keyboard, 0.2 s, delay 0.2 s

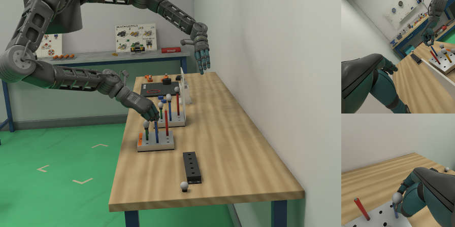R -91 461 1618, 39 83 41, 72 1 -69, 0, tips 10 37 122, 17 59 124, 7 45 63, -10 44 56. L 118 343 1937, 8 93 -35, 3 34 94, 96, tips 15 12 123, 21 -106 124, 4 -106 125, -13 -107 122. Camera 585, -2 27 96, 100 6 0

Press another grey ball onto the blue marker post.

R> d2 r7 w1
